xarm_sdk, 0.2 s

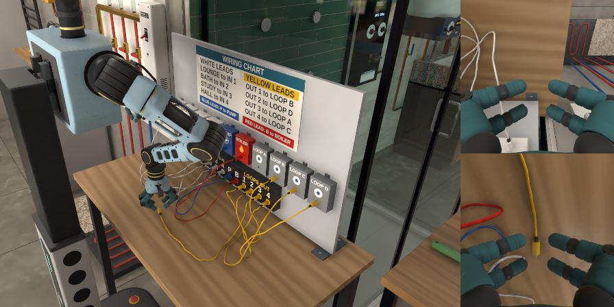R 219 -76 45, -2 -3 -100, -94 33 1, 24, tips 19 -20 109, 19 20 109, -19 21 109, -19 -21 109. L 360 340 204, 4 0 -100, 0 100 0, 24, tips 19 20 109, 19 -20 109, -19 -20 109, -19 20 109. Base. Camera -268 -1089 884, 55 68 -49, 78 -62 1
right.set_servo_cartesian([218.7, -76.4, 44.9, 179.7, -1.9, -109.5])
right.set_gripper_position(180)
right.move_thumb(18.6, -19.6, 108.5)
right.move_index(18.6, 20.2, 109.0)
right.move_middle(-18.6, 20.6, 109.3)
right.move_ring(-18.6, -20.5, 109.3)
left.set_servo_cartesian([360.3, 340.3, 203.7, -179.9, 2.4, 179.9])
left.set_gripper_position(181)
left.move_thumb(18.5, 20.0, 109.5)
left.move_index(18.6, -19.9, 109.3)
left.move_middle(-18.6, -20.0, 109.2)
left.move_ring(-18.6, 19.7, 109.2)
base.move(0.0, 0.0, 0.0)

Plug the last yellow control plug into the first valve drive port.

right.set_servo_cartesian([219.5, -76.9, 39.1, 179.9, -1.5, -109.6])
right.set_gripper_position(178)
right.move_thumb(18.6, -20.0, 109.0)
right.move_index(18.6, 20.5, 109.1)
right.move_middle(-18.6, 20.7, 109.5)
right.move_ring(-18.6, -21.1, 109.5)
left.set_servo_cartesian([360.3, 340.5, 203.5, -179.9, 2.4, 179.9])
left.move_thumb(18.5, 19.9, 109.4)
left.move_index(18.6, -20.7, 109.4)
left.move_middle(-18.6, -19.7, 109.1)
left.move_ring(-18.6, 19.6, 109.3)
